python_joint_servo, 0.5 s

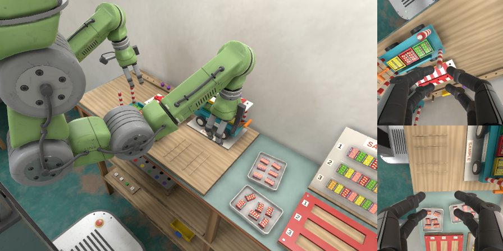R joints 18 -18 85 51 107 162 88, 465 -321 189, 0 0 -100, 100 2 0, 51, tips 18 -33 147, 18 34 147, -18 33 147, -18 -33 147. L joints -11 -32 86 64 57 -138 -53, 472 101 182, 17 -11 -98, 48 88 -2, 20, tips 18 18 147, 18 -18 146, -18 -18 147, -18 18 146. Torso joints 758. Base. Camera -24 -585 732, 56 46 -69, 66 -75 4
right.servo_j([0.312, -0.321, 1.486, 0.890, 1.874, 2.835, 1.542])
right.gripper.move(0.051)
right.move_thumb(0.018, -0.033, 0.147)
right.move_index(0.018, 0.034, 0.147)
right.move_middle(-0.018, 0.033, 0.147)
right.move_ring(-0.018, -0.033, 0.147)
left.servo_j([-0.192, -0.555, 1.505, 1.125, 0.994, -2.401, -0.928])
left.gripper.move(0.020)
left.move_thumb(0.018, 0.018, 0.147)
left.move_index(0.018, -0.018, 0.146)
left.move_middle(-0.018, -0.018, 0.147)
left.move_ring(-0.018, 0.018, 0.146)
torso.move(0.758)
base.move(0.000, 0.000, 0.000)

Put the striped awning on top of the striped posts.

right.servo_j([0.311, -0.319, 1.482, 0.893, 1.871, 2.838, 1.539])
right.gripper.move(0.050)
left.servo_j([-0.193, -0.557, 1.503, 1.127, 0.992, -2.399, -0.930])
left.move_ring(-0.018, 0.017, 0.146)
torso.move(0.764)
